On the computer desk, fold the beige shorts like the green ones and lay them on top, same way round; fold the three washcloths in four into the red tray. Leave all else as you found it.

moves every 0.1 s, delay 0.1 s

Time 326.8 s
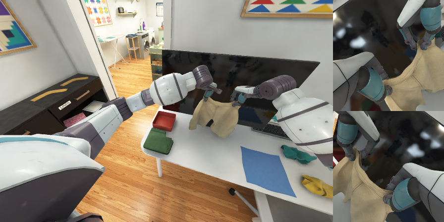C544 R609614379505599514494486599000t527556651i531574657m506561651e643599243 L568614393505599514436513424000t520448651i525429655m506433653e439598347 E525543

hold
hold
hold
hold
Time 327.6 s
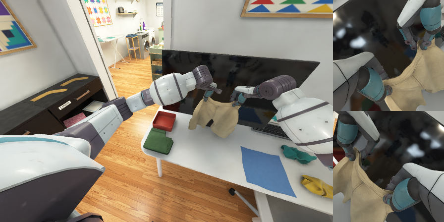C544 R609614379505599514494486599000t527556651i531574657m506561651e643599243 L568614393505599514436513424000t520448651i525429655m506433653e439598347 E525543

hold
hold
hold
hold
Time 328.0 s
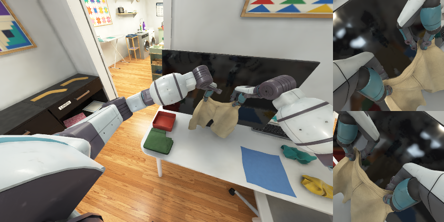C544 R609614379505599514494486599000t527556651i531574657m506561651e643599243 L568614393505599514436513424000t520448651i525429655m506433653e439598347 E525543

hold
hold
hold
hold
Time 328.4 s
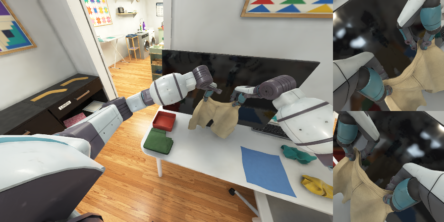C544 R609614379505599514494486599000t527556651i531574657m506561651e643599243 L568614393505599514436513424000t520448651i525429655m506433653e439598347 E525543

hold
hold
R506503511501501500500 L502503512501499500500
R510508519502502499500 L504507521502498499500
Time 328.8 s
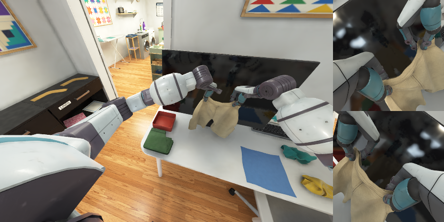C544 R610614380505599514494486599000t527556651i531574657m506561651e643599244 L569614394505599514436514424000t520448651i525429655m506433653e440598348 E525543

R508517515504502499500 L502516516504498498500e498505497
R502524501506502499500 L499524502506498497500
R495531481507501498500 L493531482507499497500
R490532466508500497500 L488533467508500497500
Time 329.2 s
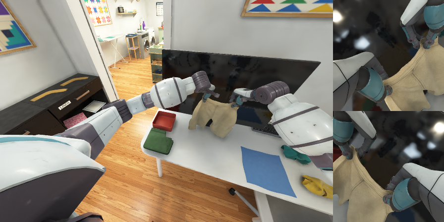C544 R611623381507598520497480598000t527556651i531574657m506561651e641604238 L568624396507598520439520424000t520448651i525429655m506433653e437603344 E525543

R487532458508500497500 L485532458508500498500
R486529457507500498500 L485529457507500498500e475523481
R486529458506500498500 L486527458506500498500e477520482
R486528459506500498500 L486528459506500498500e478520480
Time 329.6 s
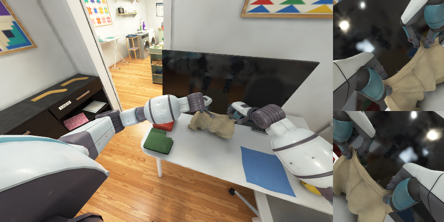C544 R606635366510595531495470595000t527556651i531574657m506561651e643614219 L563635380511595531440531426000t520448651i525429655m506433653e427613337 E525543

R486529459506500498500 L486529458506500498500e480522478
R486528458507500498500 L487528459507500498500e481522477
R486531458506500498500 L487530459507500499500e482523476
R487531460506500498500 L486531460507500499500e483522474
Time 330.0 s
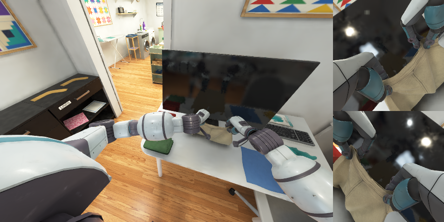C544 R600647349513591539494461592000t527556651i531574657m506561651e641620199 L557647364513591539441539430000t520448651i525429655m506433653e418622327 E525543

R488531462507500498500 L487531461506500498500e483522473
R488532462507500498500 L487532461506500498500e484521472
R487533461507500497500 L487534461507500498500e485521471
R487533462507501497500 L487533462508500498500e486520471
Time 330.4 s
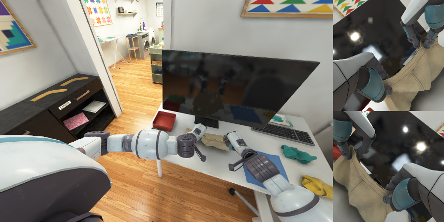C544 R596658335515587547493454588000t527556651i531574657m506561651e637625183 L553658350516587546442546433000t520448651i525429655m506433653e413628318 E525543

R487536463508501497500 L487535463508500498500e486519469
R488536465509500497500 L488536464509500497500e487519469
R489534468509500497500 L489534467509500497500e489517470
R490534470508500497500 L490534469508500497500e492515472
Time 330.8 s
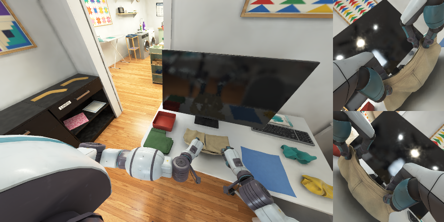C544 R590673319519580558491443582000t527556651i531574657m506561651e618635158 L547673334519580557444557440000t520448651i525429655m506433653e406638303 E525543

R492528476507501497500 L492527476507500498500e494512478
R494522481506501498500 L494521481506500498500e497508484
R497514489 L496513489e499505491
R500504497501500499500
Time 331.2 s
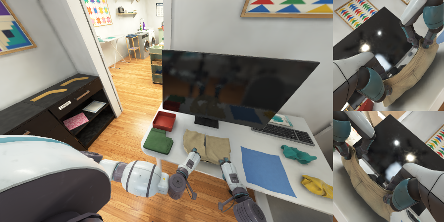C544 R588681311521574564490437577000t527556651i531574657m506561651e599643145 L545681326522574564446563445000t520448651i525429655m506433653e405641296 E525543

L500501501500500501500
hold
L500501500
hold
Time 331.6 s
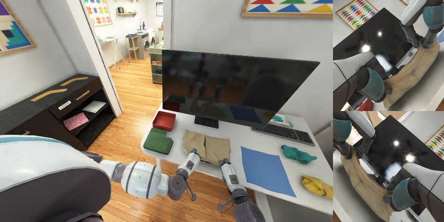C544 R588682311521574564489437577000t527556651i531574657m506561651e599642145 L545682326521574564445563445000t520448651i525429655m506433653e404641296 E525543

hold
R500499499 L499499500
R499498499 L499498499
hold
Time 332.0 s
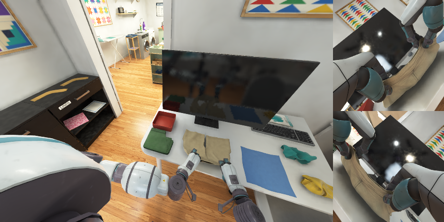C544 R588681311521574564489437577000t527556651i531574657m506561651e599642145 L545682326521574564445563445000t520448651i525429655m506433653e404641296 E525543

L499499499
R500500499
hold
hold
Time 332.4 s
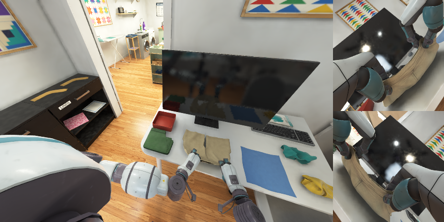C544 R588681311521574564489437577000t527556651i531574657m506561651e599642145 L544681325521574564445563445000t520448651i525429655m506433653e404641296 E525543

R497509492504500499500 L497510491503500499500
R495519484507500498500 L494520482506500498500
R492526478508501497500 L492525478508500497500
R493521482508501497500 L493520482508500497500
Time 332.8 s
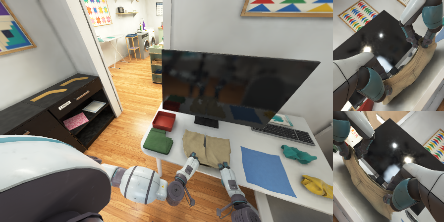C544 R586687306523569569488432572000t527556651i531574657m506561651e576648138 L543687320523569568447568449000t520448651i525429655m506433653e403644291 E525543

R495523485507500497500 L494521486508500497500e503507489
R497525488508500497500 L496525487508500497500e505507489
R497524488508501497500e424509514 L497524489508500497500e507508489
R497514492e456504511 L497514493506500498500
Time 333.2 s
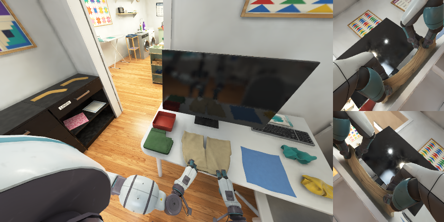C544 R584696301525560576485425564000t527556651i531574657m506561651e541653140 L541696315526560576450575457000t520448651i525429655m506433653e405647286 E525543

Re487501504 L498505496502500500500
hold
R501500501500500500500
L500501500
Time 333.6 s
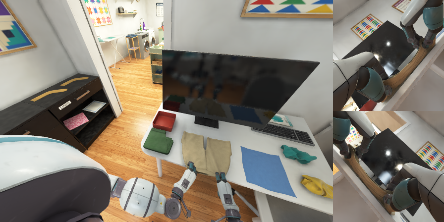C544 R584697300526559577485424563000t527556651i531574657m506561651e537654141 L541697315526559577450576459000t520447651i525429655m506433653e405648285 E525543

hold
hold
hold
Rt499525488i497471488
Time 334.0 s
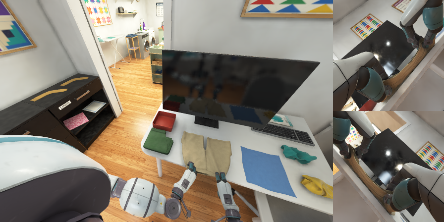C544 R584697300526558577485424563000t527556651i531574657m506561651e537654141 L541697314526559577450576459000t520448651i525429655m506433653e406648285 E525543

Rt498515493i498478491m500501499
Rt496498500i496491496m500508502
Rt495487502i491501498m500512503
Rt496484503i496500498m500512504
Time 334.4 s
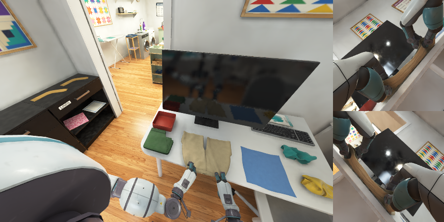C544 R584697300526558577485424563000t524553651i532572655m506567653e537654141 L541697314526559577450576459000t520447651i525429655m506433653e406648285 E525543

Rt497486503i497501499m500509503
Rt498493501m500503501
R500500499t500495500i499505500m500504500
R499500498t500500499i501502500m500500499
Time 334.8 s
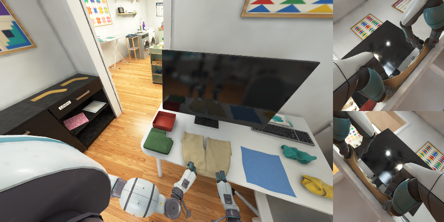C544 R584697300526558577485424563015t521540653i529574654m506575655e537654141 L541697314526559577450576459000t520448651i525429655m506433653e406648285 E525543

R499500497t500497500i501505501m500504500
R498500497t500499500i500502501m500502500
R498500496t500495500i500505500m500505500
R498500495t500494500i500507500m500506500
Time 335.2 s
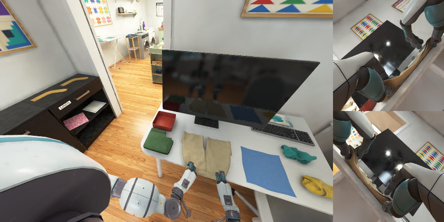C544 R583697299526558577485424563021t521537653i530578655m506579655e536653140 L541697314526559577450576459000t520448651i525429655m506433653e406648285 E525543

Ri500506500
hold
hold
R499500498t500501500i500499500m500499500
R497500488t500498500i500501500m500501500
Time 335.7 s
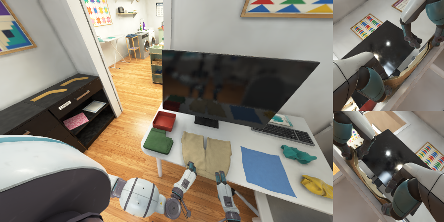C544 R583697298526558577485424563031t521532653i530584655m506584655e536652140 L541697314526559577450576459000t520448651i525429655m506433653e406648285 E525543

R494498477t500499500
R496494475497499500500t500496500i500503500m500503500
R500488481494498500500t500499500i500501500m500501500
R504484489493497500500t500497500i500503500m500503500
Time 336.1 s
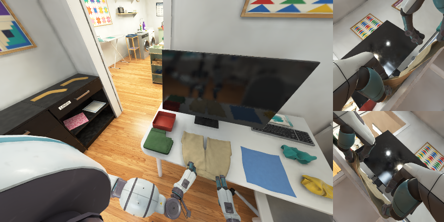C544 R582695290526561575484426565035t521530653i530586655m506586655e539647130 L541697314526559577450576459000t520448651i525429655m506433653e406648285 E525543

R505482494493497500500e560484477
R505480498493497499500e572481480
R504479498492497499500t501500500i500499500m500500499
R503481498492497500500t501498500i500501500m500502500
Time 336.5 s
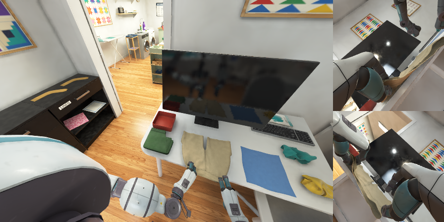C544 R583688287523568570481433572039t521528653i530588655m506588655e568639121 L541697314526559577450576459000t520448651i525429655m506433653e406648285 E525543

R503480499493497500500
R502482499493496499500t500498500
R502483500492496499500
R502482503491495500500e578464522
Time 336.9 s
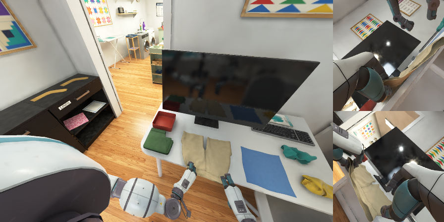C544 R584681286521575563477441578042t521527653i530589655m506590655e601626124 L541697314526559577450576459000t520448651i525429655m506433653e405648285 E525543

R502481505490493500500e578460531
R503482508489492500500i500501500e575458538
R505483511488492500500e568459542
R506485513488493500500e558462543
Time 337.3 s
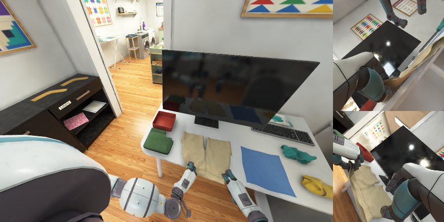C544 R585674289516583553470453583042t521527653i530589655m506590655e631611138 L541697315526559577450576459000t520448651i525429655m506433653e406648286 E525543

R506485515489493499500e547467542
R506486517490493499500e536474539
R506488519490493500500e527481537
R506490522489493501500t500499500e521489536
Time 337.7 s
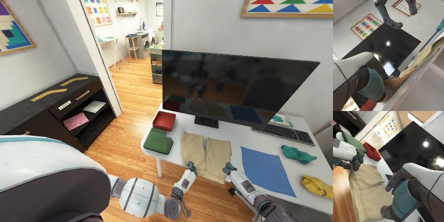C544 R587669294513590541461466586043t521527653i530590655m506590655e646600154 L541697314526559577450576459000t520448651i525429655m506433653e406648285 E525543

R507490526489492501500e515496537
R506493526489492501500e509504535
R505493524491494500500e506507532
R502497517493496500500e504506525
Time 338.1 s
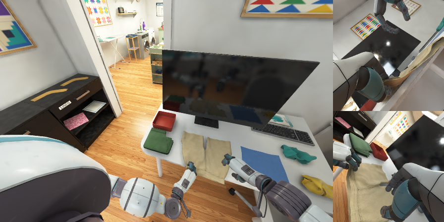C544 R590665304509595529452479585043t521526653i530590655m506590655e650601168 L541697315526559577450576459000t520448651i525429655m506433653e406648286 E525543

R501498509e502503513
hold
hold
hold
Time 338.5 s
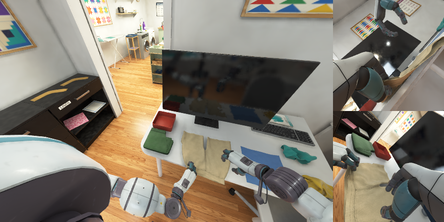C544 R591665307509596525450483585043t521526653i530590655m506590655e651601172 L541697315526559577450576459000t520448651i525429655m506433653e406648285 E525543

hold
hold
R500501501
hold
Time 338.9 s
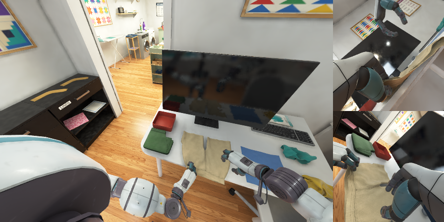C544 R591665307509596525450483585043t521526653i530590655m506590655e651602171 L541697314526559577450576459000t520448651i525429655m506433653e406648285 E525543

R500500500500499500500
R500500500
hold
R499500501
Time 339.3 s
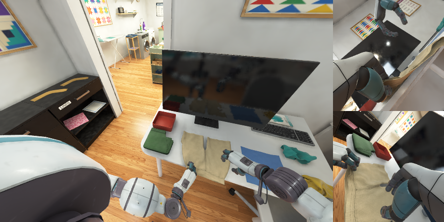C544 R591665307509596525450483585043t521526653i530590655m506590655e651601172 L541697315526559577450576459000t520448651i525429655m506433653e406648285 E525543

R497500508499498500500
R495500517497496501500
R492500527496493501500
R489500534495491500500
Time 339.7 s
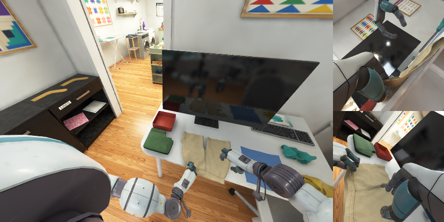C544 R589665312507597523447484583043t521526653i530590655m506590655e651604180 L541697315526559577450576459000t520448651i525429655m506433653e406648286 E525543

R486500538494489500500
R484500540493488501500
R483501541493488501500
R482502541493488501500t500501500
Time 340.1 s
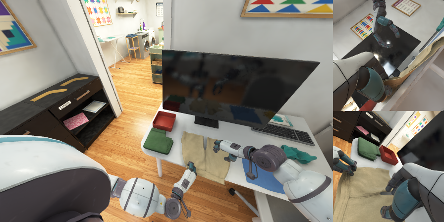C544 R583665327503599515434491575043t521526653i530590655m506590655e648610202 L541697315526559577450576459000t520448651i525429655m506433653e406648285 E525543

R481501539494488500500
R480501538494488500500
R479502537494489500500
R478503536493489501500
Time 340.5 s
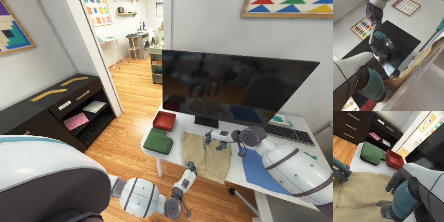C544 R575666342501600506422497563043t521527653i530590655m506590655e642613225 L541697315526559577450576459000t520448651i525429655m506433653e406648285 E525543

R477504535495490500500
R475505534498491500500
R472506534500492500500
R470508534500492500500
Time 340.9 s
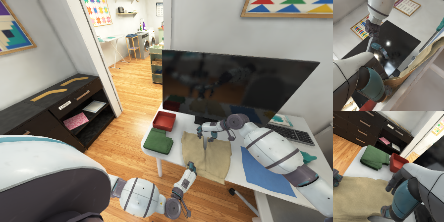C544 R566668356500600500414500552042t521527653i530590655m506590655e632615244 L541697314526559577450576459000t520448651i525429655m506433653e406648285 E525543

R468510535500492500500
R467513534500493499500
R468514533501493499500
R469516530501493500500
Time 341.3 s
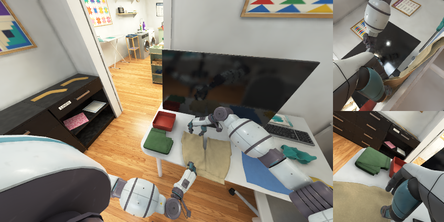C544 R552673370500600499409500542042t521527653i530590655m506590655e618616261 L541697314526559577450576459000t520448651i525429655m506433653e406648285 E525543

R473517527501492500500e468499532
R476519524501492500500e469498529 L500500500
R482520520501494499500
R486522514501495500500
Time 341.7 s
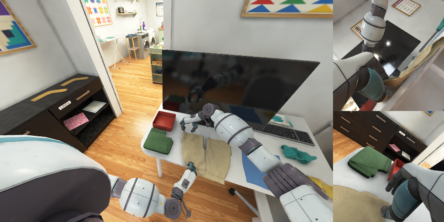C544 R542680381500600500405500532042t521527653i530590655m506590655e605616273 L541697315526559577450576459000t520448651i525429655m506433653e406648285 E525543

R492522509
R496521505
R499514503
hold
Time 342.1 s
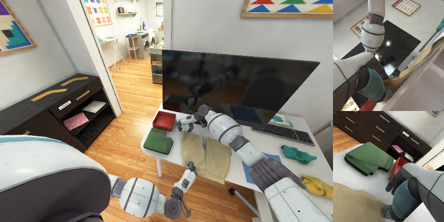C544 R538689384500600500404500528042t521527653i530590655m506590655e598618276 L541697314526559577450576459000t520448651i525429655m506433653e406648285 E525543

R500501500
hold
hold
hold
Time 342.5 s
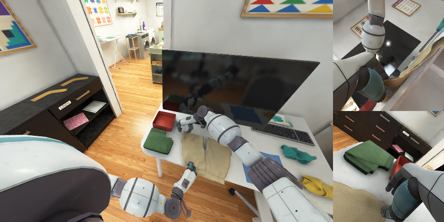C544 R538690384500600501404500528042t521527653i530590655m506590655e598618276 L541697315526559577450576459000t520448651i525429655m506433653e406648285 E525543

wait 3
R502510496499500500500
R504519494
R503526494
R501523499
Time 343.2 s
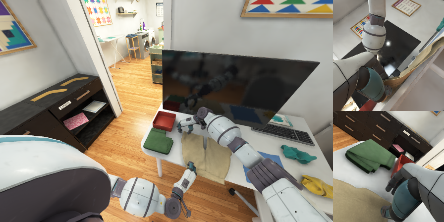C544 R539695383500600499404500528042t521527653i530590655m506590655e597620275 L541697314526559577450576458000t520448651i525429655m506433653e406648285 E525543

R500514500
R499506500
hold
hold
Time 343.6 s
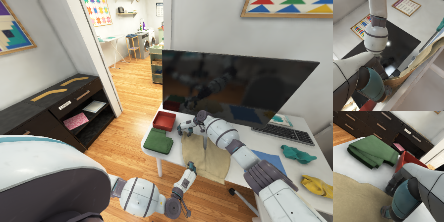C544 R540699383500600500404500529043t521526653i530590655m506590655e595621275 L541697315526559577450576459000t520448651i525429655m506433653e406648286 E525543

hold
Ri500497500m500498500
Ri500498500m500499500
Rt501508499i500493499m500497499
Rt502521496i500487497m500493498
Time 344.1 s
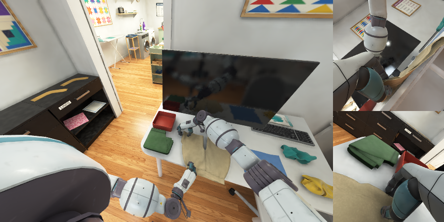C544 R539699383501600500404501529041t521527653i530587655m506588655e595621275 L541697315526559577450576459000t520448651i525429655m506433653e406648286 E525543

Rt503532491i500480494m500489496
R500502500t503527492i500484495m500490497
Rt501511497i500493498m500494499
R500499501500500500500t499496503i500501502m500499502
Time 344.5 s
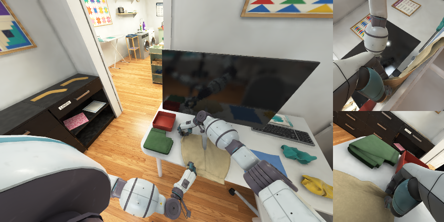C544 R539700382500600500404500528002t524552647i530572651m506577651e595621275 L541697314526559577450576459000t520448651i525429655m506433653e406648285 E525543

Rt499493503i500502502m500501502
R500500500t499491504i500504502m500502502
Rt499488503i500507502m500503501
Rt499488503i500508502m500504501
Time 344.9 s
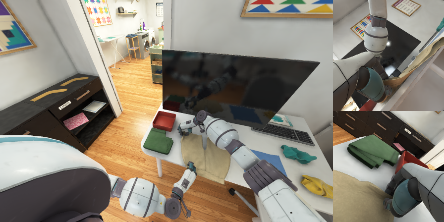C544 R539699383500600500404500528013t522544651i530576653m506579654e595621275 L541697315526559577450576459000t520448651i525429655m506433653e406648285 E525543

Rt499489503
Rt499490502
Rt500497501i500498500m500499500
Rt500501500i500498500m500499500
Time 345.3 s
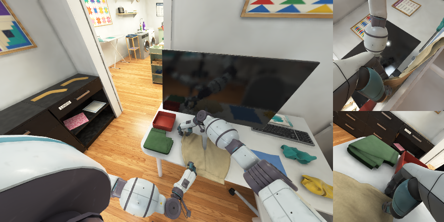C544 R539699383500600500404500528025t521536653i530581655m506582654e595621275 L541697315526559577450576459000t520448651i525429655m506433653e406648286 E525543

Rt501510498i500494498m500498499
Rt500501500i500499500m500498500
Rt500505499i500496499
Rt500496501i500502501m500500501
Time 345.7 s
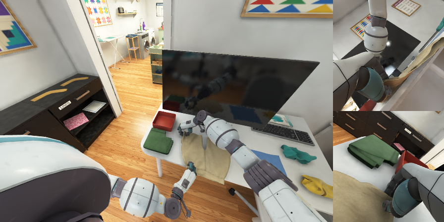C544 R540699383500600500404501528017t522540652i530577654m506579654e595621275 L541697315526559577450576459000t520448651i525429655m506433653e406648286 E525543

Rt500500501i500498500m500498500
Rt500502500
Rt502516496i500489497m500494498
Rt503529489i499481493m501490496
Rt503529488i499481493m501489496
Ri499484494
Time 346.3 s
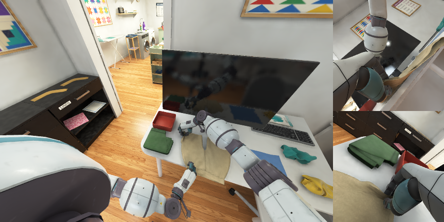C544 R539700383500600499404501528000t522552650i529570652m506571652e595621275 L541697314526559577450576459000t520448651i525429655m506433653e406648285 E525543

Rt503521491m500495499
Rt504522490i500483493
Rt504523490i500482493m500495499
Rt504523490i500481493
Ri500480492m500495498
Rt504524489m500494498
Rt504525489i501479492
